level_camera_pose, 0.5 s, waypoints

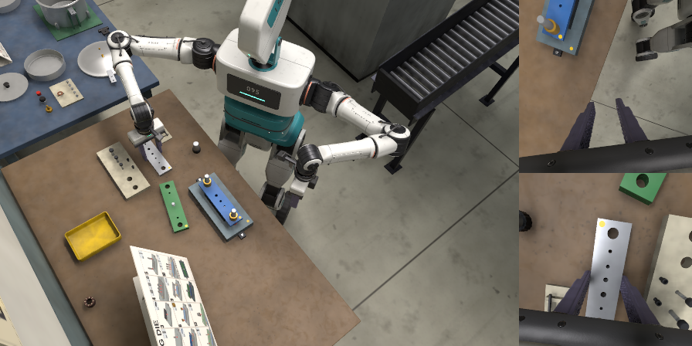R -331 1439 939, 0 100 0, -79 0 -61, 56. L 217 1271 668, 0 100 0, 40 0 92, 40. Base. Camera 1453, 6 86 51, 100 -7 0
R417860485500600500421500439056 L554818417500600500540500592040 B500500500

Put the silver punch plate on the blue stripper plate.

R418850484500600500421500439044
